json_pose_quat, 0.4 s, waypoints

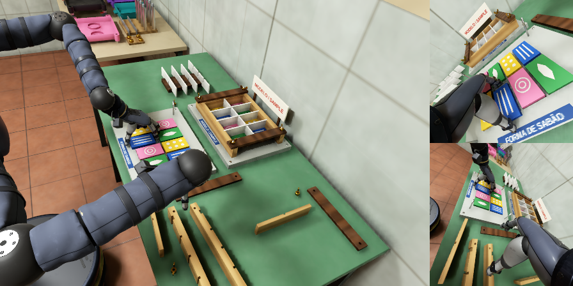R 460 -474 172, 1 0 -100, 57 82 1, 95, tips 15 -8 124, 24 101 126, 7 102 125, -10 40 66, -21 39 60. L 504 -112 38, 0 2 -100, -99 17 0, 96, tips 15 9 124, 24 -102 125, 7 -102 125, -10 -41 60, -22 -40 54. Base. Camera 181 -884 801, 48 55 -68, 80 -59 9
{"right": {"position": [0.460, -0.474, 0.172], "rotation": [0.003, 0.301, 0.954, 0.002], "gripper": 0.095, "thumb": [0.015, -0.008, 0.124], "index": [0.024, 0.101, 0.126], "middle": [0.007, 0.102, 0.125], "ring": [-0.010, 0.040, 0.066], "little": [-0.021, 0.039, 0.060]}, "left": {"position": [0.504, -0.112, 0.038], "rotation": [0.006, -0.644, 0.765, 0.006], "gripper": 0.096, "thumb": [0.015, 0.009, 0.124], "index": [0.024, -0.102, 0.125], "middle": [0.007, -0.102, 0.125], "ring": [-0.010, -0.041, 0.060], "little": [-0.022, -0.040, 0.054]}, "base": [0.000, 0.000, 0.000]}

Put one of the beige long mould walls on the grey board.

{"right": {"thumb": [0.015, -0.008, 0.125], "index": [0.024, 0.102, 0.126], "little": [-0.021, 0.039, 0.059]}, "left": {"position": [0.506, -0.112, 0.043], "rotation": [0.036, -0.644, 0.764, -0.029], "middle": [0.006, -0.102, 0.125], "ring": [-0.010, -0.041, 0.065], "little": [-0.021, -0.038, 0.058]}}
